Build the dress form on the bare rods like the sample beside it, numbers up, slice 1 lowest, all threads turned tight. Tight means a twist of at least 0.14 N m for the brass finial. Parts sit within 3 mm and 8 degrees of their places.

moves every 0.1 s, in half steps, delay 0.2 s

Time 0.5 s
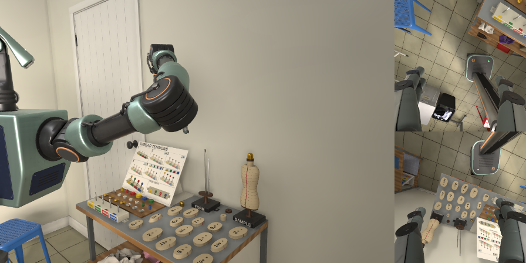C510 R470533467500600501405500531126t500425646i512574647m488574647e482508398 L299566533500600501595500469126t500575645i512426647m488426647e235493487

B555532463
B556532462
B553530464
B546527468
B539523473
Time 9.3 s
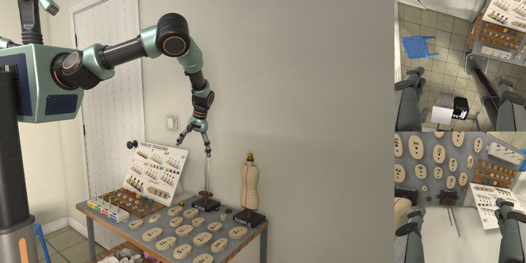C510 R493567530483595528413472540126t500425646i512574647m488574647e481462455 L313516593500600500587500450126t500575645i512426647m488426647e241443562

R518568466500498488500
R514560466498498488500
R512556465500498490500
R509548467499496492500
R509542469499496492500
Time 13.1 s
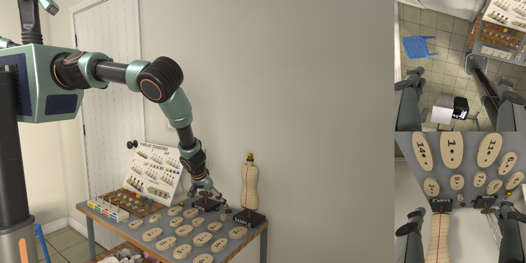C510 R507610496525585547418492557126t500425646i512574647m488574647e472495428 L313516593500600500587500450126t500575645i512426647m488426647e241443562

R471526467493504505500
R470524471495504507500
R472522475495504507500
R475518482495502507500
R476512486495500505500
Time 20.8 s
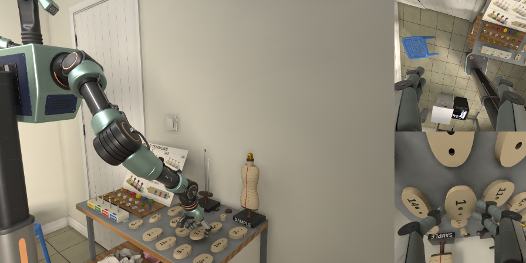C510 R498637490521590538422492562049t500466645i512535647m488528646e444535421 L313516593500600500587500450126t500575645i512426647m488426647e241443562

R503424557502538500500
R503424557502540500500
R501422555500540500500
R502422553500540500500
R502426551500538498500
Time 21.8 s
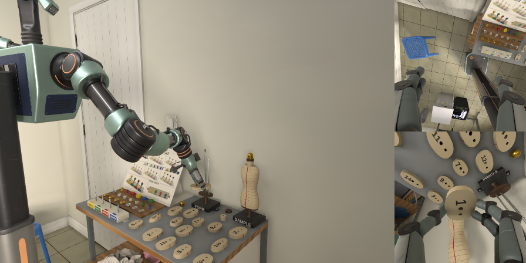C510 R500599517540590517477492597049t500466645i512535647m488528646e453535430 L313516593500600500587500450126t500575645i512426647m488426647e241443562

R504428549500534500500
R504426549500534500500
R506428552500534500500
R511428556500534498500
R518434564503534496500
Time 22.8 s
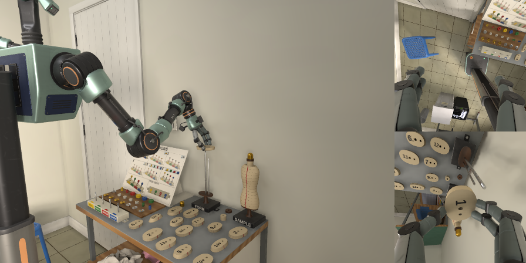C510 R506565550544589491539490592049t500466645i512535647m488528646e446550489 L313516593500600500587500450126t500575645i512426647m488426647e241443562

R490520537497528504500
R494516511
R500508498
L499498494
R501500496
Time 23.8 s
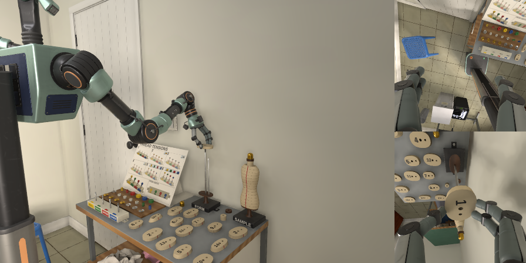C510 R505568562539590480559492580049t500466645i512535647m488528646e442543510 L313517593500600500587500450126t500575645i512426647m488426647e241444562

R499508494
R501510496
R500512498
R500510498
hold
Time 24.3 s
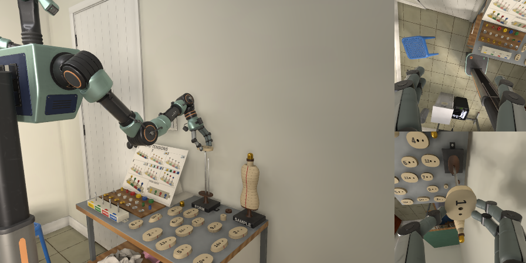C510 R505570561540590482559490580049t500466645i512535647m488528646e442544508 L313517593500600500587500450126t500575645i512426647m488426647e241444562

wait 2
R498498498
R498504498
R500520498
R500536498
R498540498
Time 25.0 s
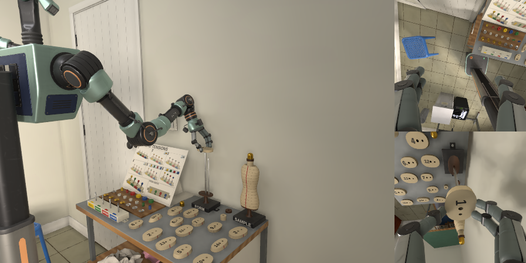C510 R505572561540590482559490580049t500466645i512535647m488528646e441545508 L313517593500600500587500450126t500575645i512426647m488426647e241444562

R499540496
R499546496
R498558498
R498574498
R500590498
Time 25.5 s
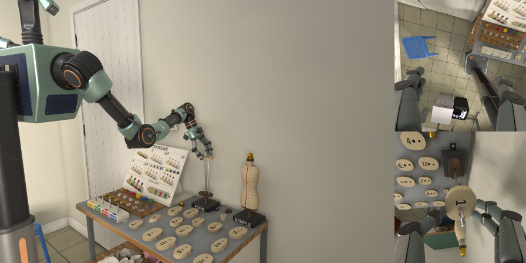C510 R505582561540590482559490580049t500466645i512535647m488528646e440547506 L313517593500600500587500450126t500575645i512426647m488426647e241444562

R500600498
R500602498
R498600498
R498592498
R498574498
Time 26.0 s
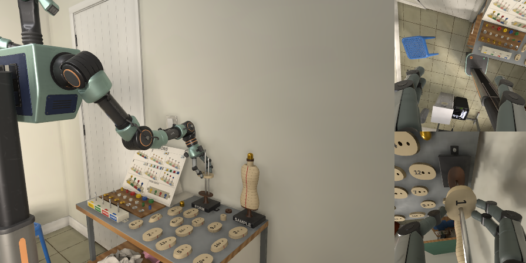C510 R506607561540590481559490580049t500466645i512535647m488528646e438548506 L313517593500600500587500450126t500575645i512426647m488426647e241444562

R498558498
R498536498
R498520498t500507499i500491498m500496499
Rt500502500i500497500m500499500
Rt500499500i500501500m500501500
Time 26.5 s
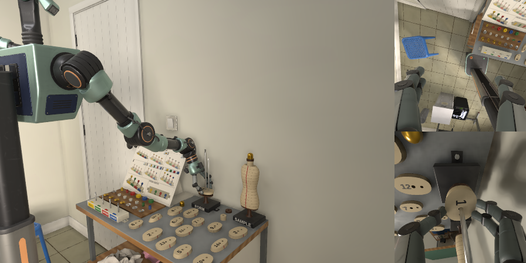C510 R505625561540590482559490580049t500466645i512535647m488528646e438545511 L313517593500600500587500450126t500575645i512426647m488426647e241444562

Rt500498500i500502500m500503500
Rt500497500i500503500m500504500
Rt500495500i500504500m500506500
Rt500496500m500509500
Ri500501500
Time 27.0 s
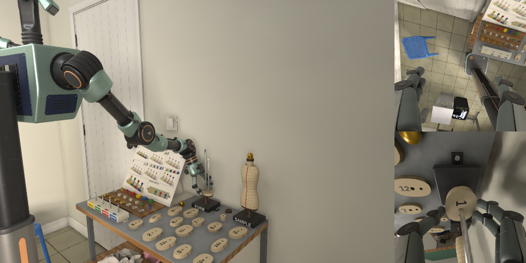C510 R505626561540590482559490580054t500463645i512538647m488531646e439544511 L313517593500600500587500450126t500575645i512426647m488426647e241444562

Ri500499500
hold
Rm500500501
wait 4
R501498496
hold
R501498496
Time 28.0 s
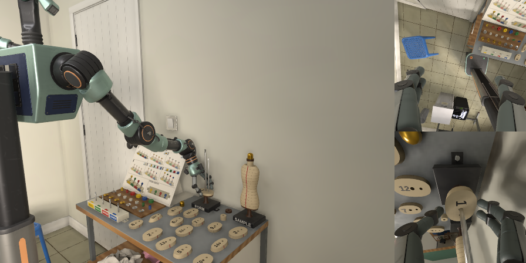C510 R505626561540590482559490580062t500460645i512539647m488539647e439544511 L313517593500600500587500450126t500575645i512426647m488426647e241444562

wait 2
R500496498t500499500m500501500
R500490498t500495500i500505500m500505500
R500482498500498500500t500495500
R499466496500484500500i500504500
R501446496500470500500
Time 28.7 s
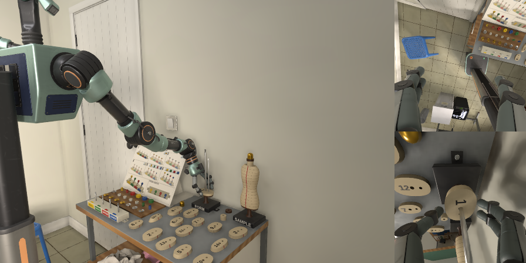C510 R506626561540590482559490580064t500459645i512540647m488540647e439545511 L313517593500600500587500450126t500575645i512426647m488426647e241444562

R499426494500462500500
R501410494500462500500
R501400494500460500500
R503400496500460500500
R502400498500460500500
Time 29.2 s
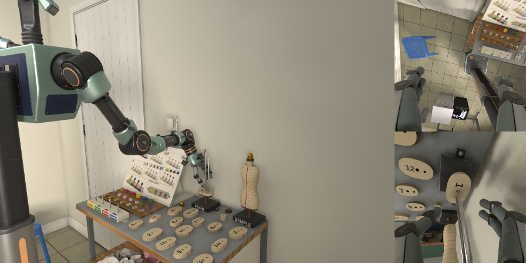C510 R506610561543590493537490592071t500455645i512544647m488543647e436553499 L313517593500600500587500450126t500575645i512426647m488426647e241444562

R501402496500462500500
R503400496500462500500
R503404496500462500500
R501418496500462500500
R499432494500462500500
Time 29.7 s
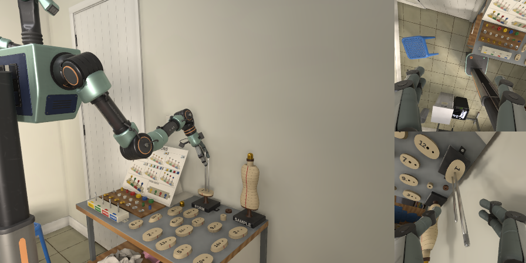C510 R506584561543590509502489599071t500455645i512544647m488543647e441553490 L313517593500600500587500450126t500575645i512426647m488426647e241443562

R487452482500466500500
R473472465500472500500
R458494449500476502500
R449508439500480500500
R444524432500482500500
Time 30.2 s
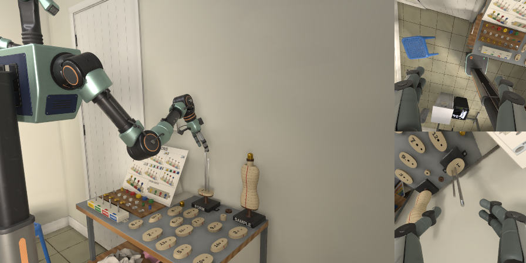C510 R503569558539590522470490595071t500455645i512544647m488543647e448551481 L313517593500600500587500450126t500575645i512426647m488426647e241443562

R440538430498484500500
R442548430498484502500
R442556434500484502500
R445562437500484502500
R446568435500482500500
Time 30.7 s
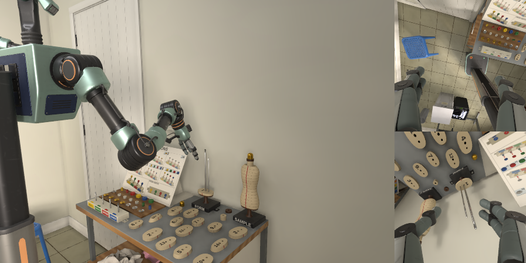C510 R489576541535590527455491589071t500455645i512544647m488543647e448550453 L313517593500600500587500450126t500575645i512426647m488426647e241443562

R449570437500482500500
R447574437500480500500
R449576439500480500500
R449576439500480500500
R451576441500480500500
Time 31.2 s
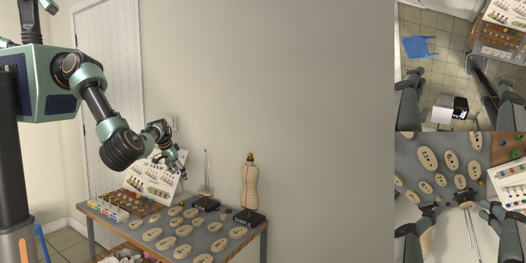C510 R475594525530590532441491580071t500455645i512544647m488543647e444541428 L313517593500600500587500450126t500575645i512426647m488426647e241443562

R451576440500478500500
R449576439500478500500
R449576437500478500500
R451572440500480500500
R456564446500482500500
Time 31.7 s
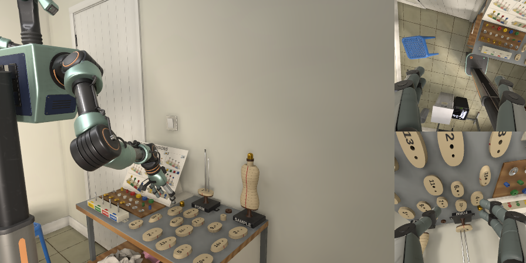C510 R462615510524590537427491568071t500455645i512544647m488543647e431537415 L313517593500600500587500450126t500575645i512426647m488426647e241443562

R463554456500484500500
R469544465500488500500
R483524479500492500500
hold
hold
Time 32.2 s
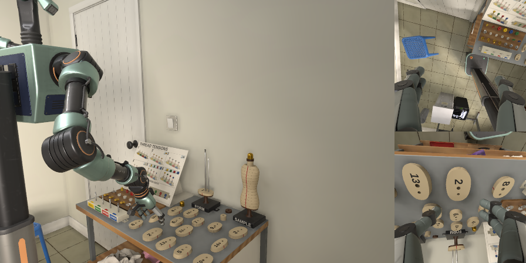C510 R451631497518590540417492556071t500455645i512544647m488543647e418537410 L313517593500600500587500450126t500575645i512426647m488426647e241443562

hold
hold
hold
R500500502
hold
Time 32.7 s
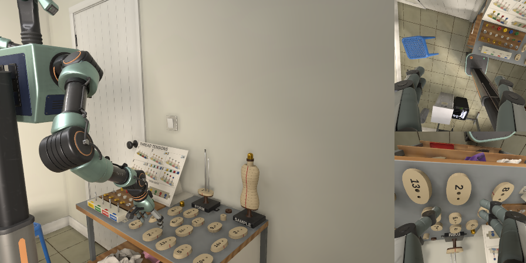C510 R450632496517590541416492554071t500455645i512544647m488543647e417536409 L313517593500600500587500450126t500575645i512426647m488426647e241443562

hold
hold
R500512500500502502500
R500526500
R498536500
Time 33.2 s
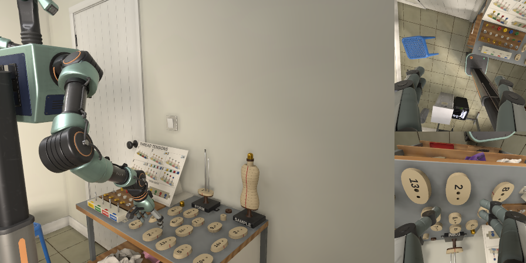C510 R450632496517590541416492554071t500455645i512544647m488543647e417537410 L313517593500600500587500450126t500575645i512426647m488426647e241443562

R498538500
R498534500
R500528500t500505500i500496500m500496500
R500520498t500512500i500488500m500488500
R500510498t500512500
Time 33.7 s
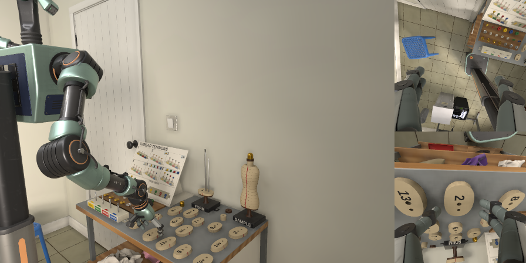C510 R450641497517590540417491555071t500456645i512544647m488543647e412542414 L313517593500600500587500450126t500575645i512426647m488426647e241443562

R500504498t500502500i500498500m500498500
Rt500506499i500497499m500497499
Rt500510499i500493499m500495499
Rt500511498i500491498m500493498
Rt500512498i500489498m500493499
Ri500488498
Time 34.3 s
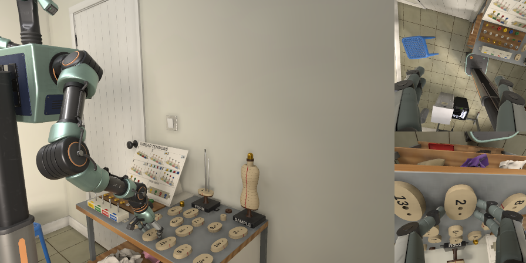C510 R450643497517590540417492555053t500465645i512536647m488532646e411544416 L313517593500600500587500450126t500575645i512426647m488426647e241443562

R498498500
R498484500m500495499
R502466502500502502500t500511498
R513450510500510500500
R521442524500520500500
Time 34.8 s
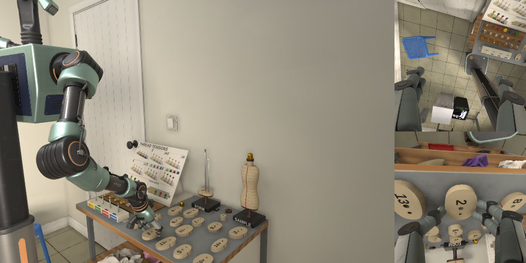C510 R450641497517590540417491555050t500466645i512536646m488529646e411543415 L313517593500600500587500450126t500575645i512426647m488426647e241443562

R531434537500530500500
R537430546500538500500
R541428549500540500500
R544424554500540500500
R544426552498538500500
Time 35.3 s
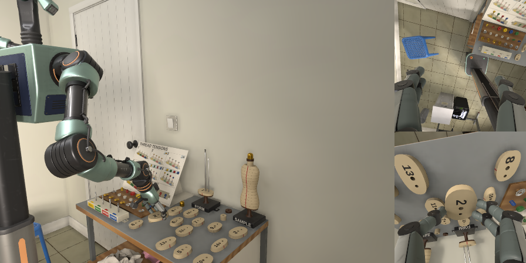C510 R457625505526590535433491573050t500466645i512536646m488529646e417542415 L313517593500600500587500450126t500575645i512426647m488426647e241443562

R544424554500540500500
R542426551500540500500
R542426551500540498500
R541424549500538498500
R539426547500538500500
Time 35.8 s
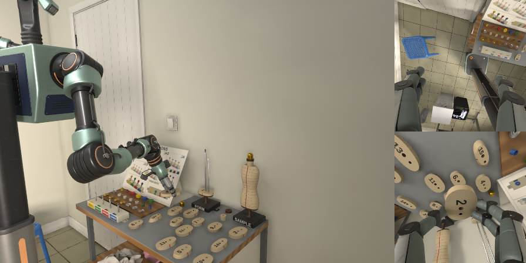C510 R469606519536590523463491593050t500466645i512536646m488529646e423550427 L313517593500600500587500450126t500575645i512426647m488426647e241443562

R539424547502538498500
R541426545502538498500
R543428545503536496500
R545428548503536496500
R549430550503536494500
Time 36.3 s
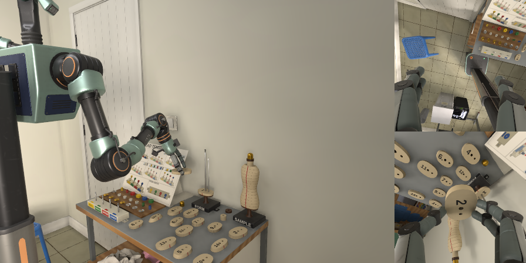C510 R480586531543590510497490599050t500466645i512536646m488529646e429559452 L313517593500600500587500450126t500575645i512426647m488426647e241443562

R554432553505536495500
R561438560503536494500
R564444567503536496500
R565454573500536500500
R559470572499536504500
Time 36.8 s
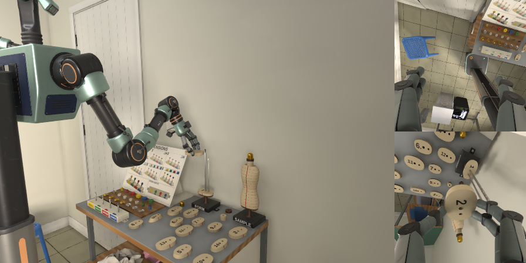C510 R495569546548588497529487595049t500466645i512536646m488528646e435558482 L313517593500600500587500450126t500575645i512426647m488426647e241443562

R543494560499538506500
R524514540497534508500
R509518520499522504500
R502510502
R499504496
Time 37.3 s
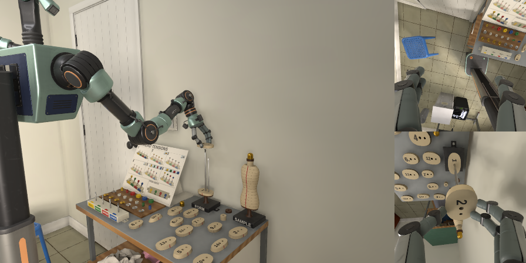C510 R506567562540590481558492581048t500467645i512537646m488525645e442544509 L313517593500600500587500450126t500575645i512426647m488426647e241444562

hold
hold
R500500498
hold
Rt500509498m500501500
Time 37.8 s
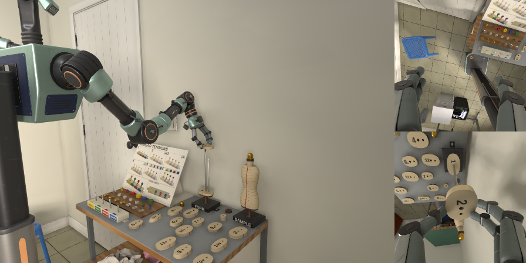C510 R506568562540590481559490580047t500467645i512537646m488525645e442543510 L313517593500600500587500450126t500575645i512426647m488426647e241444562

R499498496
R499498494
hold
hold
hold
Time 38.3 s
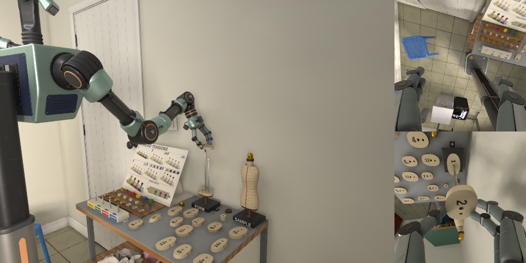C510 R506568561540590481559490580048t500467645i512537646m488525645e442543510 L313517593500600500587500450126t500575645i512426647m488426647e241444562

R497500495496500497500
R495500493495498495500
R495502495
R499502496
R501504496
R501508496
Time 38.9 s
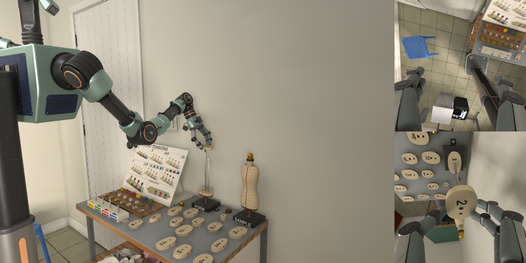C510 R505568561542588479558491581048t500467645i512537646m488525645e441544510 L313517593500600500587500450126t500575645i512426647m488426647e241444562

R500510498
R500510498
R498506498t500510498i500486498m500499500
hold
hold
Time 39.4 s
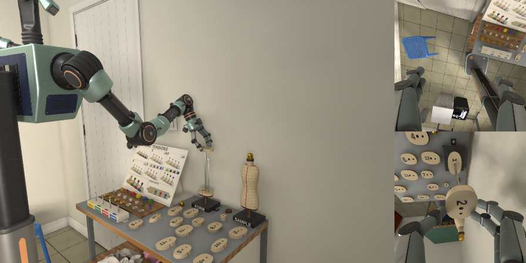C510 R505571561542588479558491581048t500467645i512537646m488526645e440545509 L313517593500600500587500450126t500575645i512426647m488426647e241444562

R501498496
R501502496
R501518496
R498534498
R498540498500500498500
R498540498
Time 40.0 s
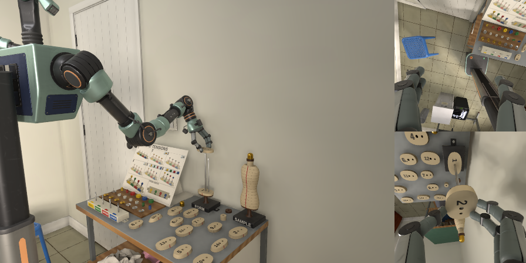C510 R505573561542588479558491581047t500467645i512537647m488525645e440545509 L313517593500600500587500450126t500575645i512426647m488426647e241444562

R498544498
R498552498
R500568498
R500584498
R498594498500500498500
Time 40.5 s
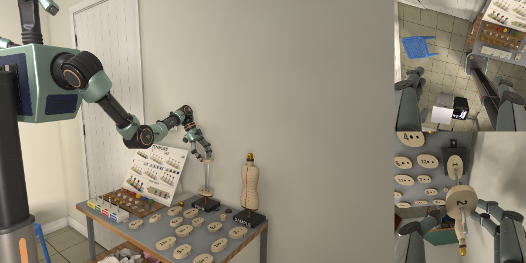C510 R505585561543588479558491581047t500467645i512537647m488525645e438548507 L313517593500600500587500450126t500575645i512426647m488426647e241444562

R498594498
R498592498
R499586496t500509498i500487498m500501500
R498572498500500498500
R498556498
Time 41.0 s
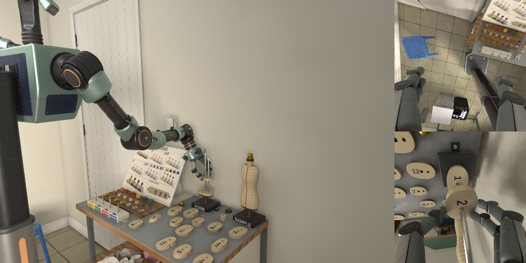C510 R505609561543587478559491580047t500467645i512537647m488525645e436548507 L313517593500600500587500450126t500575645i512426647m488426647e241444562

R498534498
R500518498t500507499i500489499m500499500
R500508498t500502500i500496500m500499500
Rt500499500i500501500m500501500
Rt500498500i500502500m500503500
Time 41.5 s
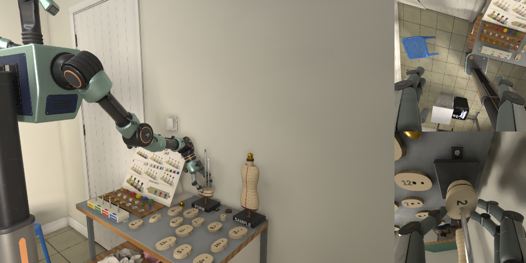C510 R505623561544587478559490580047t500467645i512538647m488525645e437546511 L313517593500600500587500450126t500575645i512426647m488426647e241444562

Rt500497500i500503500m500504500
Rt500496500i500504500m500505500
Rt500495500i500504500m500513501
Rt500496500i500501500m500515502
Ri500498500m500515502
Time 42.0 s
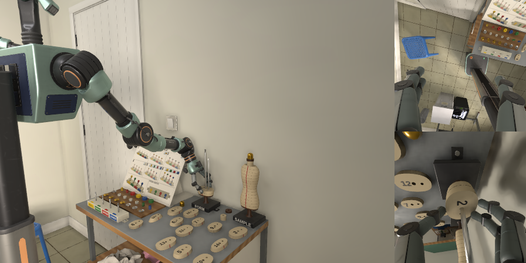C510 R505623561544587478559490580054t500464645i512541647m488528644e437545511 L313517593500600500587500450126t500575645i512426647m488426647e241443562

Ri500497500m500504501
Rm500499500
Rm500497500
hold
hold
R499492496t500495500i500504500m500504500
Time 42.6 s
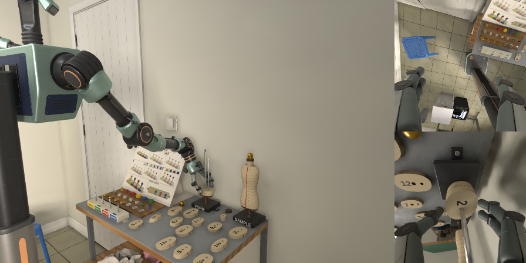C510 R505623561544587478559490580064t500460645i512540647m488540647e437545511 L313517593500600500587500450126t500575645i512426647m488426647e241444562

R499482496500496500500m500504500
R501466496500484500500
R501450494500470500500
R501430494500462500500
R501416494500462500500t500501500i500499500m500499500
R503406494500462500500
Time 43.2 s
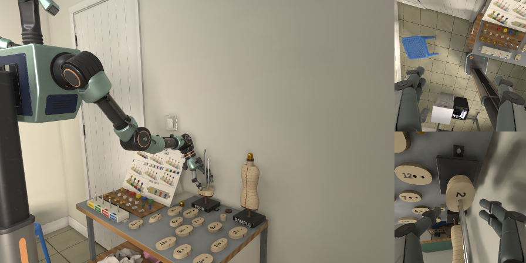C510 R505616561546587484549490587072t500455645i512544647m488544647e435550505 L313517593500600500587500450126t500575645i512426647m488426647e241444562

R501406496500460500500
R503408496500462500500
R503408496500462500500
R503406494500462500500
R503408494500460500500
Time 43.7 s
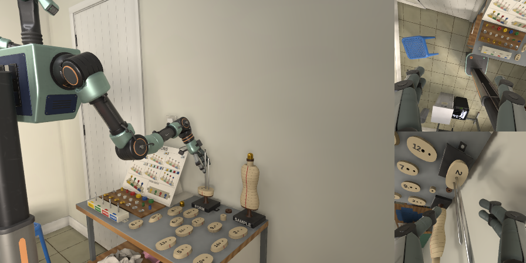C510 R506593561549587501516490598070t500456645i512543647m488543647e435555493 L313517593500600500587500450126t500575645i512426647m488426647e241443562

R503422496500462502500
R503434492500462502500
R507444471500468502500
R511450443502474500500
R519472422502482502500
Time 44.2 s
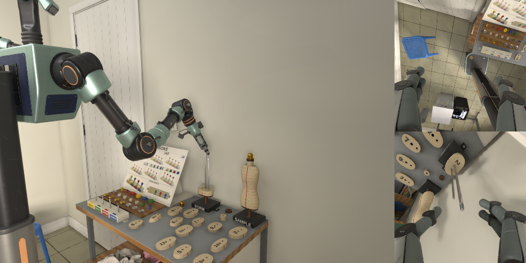C510 R506572560545587518480490598070t500456645i512543647m488543647e445552486 L313517593500600500587500450126t500575645i512426647m488426647e241443562

R524496415500486502500
R530528416500490502500
R533552422500492502500
R535570431497494504500
R536582437498494502500
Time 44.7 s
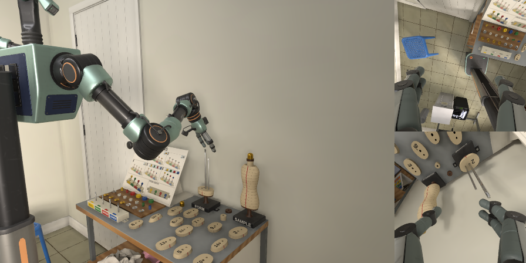C510 R511568542541588526464490593070t500456645i512543647m488543647e460541456 L313516593500600500587500450126t500575645i512426647m488426647e241444562

R536588441500492502500
R533588445500490502500
R533588445498490502500
R531588444498490500500
R529584444500488500500
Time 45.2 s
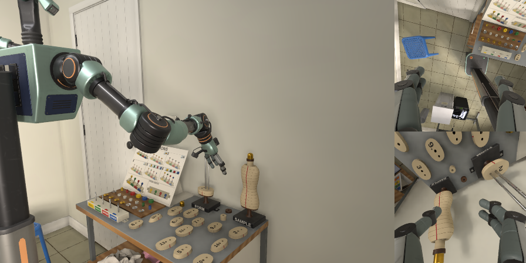C510 R521589526537589527458490590070t500456645i512543647m488543647e462532440 L313517593500600500587500450126t500575645i512426647m488426647e241443562

R531586442500488500500
R532582440498488500500
R532584438498486502500
R530578440498486502500
R529574444500488500500
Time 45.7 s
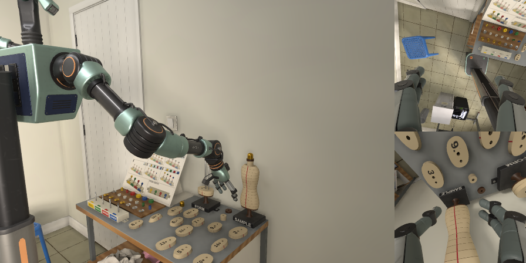C510 R529613511533589530449491585070t500456645i512543647m488543647e459535438 L313517593500600500587500450126t500575645i512426647m488426647e241443562

R524562451500490500500
R518550460498492500500
R510528477
R502508490
hold
